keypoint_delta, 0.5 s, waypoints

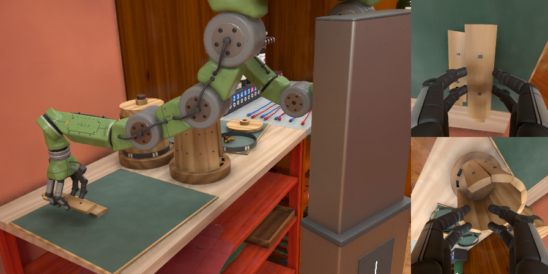R -7 383 1387, -24 93 26, -96 -20 -20, 31, tips 18 -23 147, 18 23 146, -18 23 146, -18 -23 146. L -446 579 1095, -1 100 8, -50 6 -87, 39, tips 19 28 146, 18 -27 146, -18 -27 146, -18 29 146. Base. Camera 643, -2 34 94, 100 5 0

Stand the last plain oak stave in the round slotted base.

R425494463479505372494505463i500501500m500501500r500500500 L583472492523486615465449590t500476491i500536484m500536485r500464485 B500500500
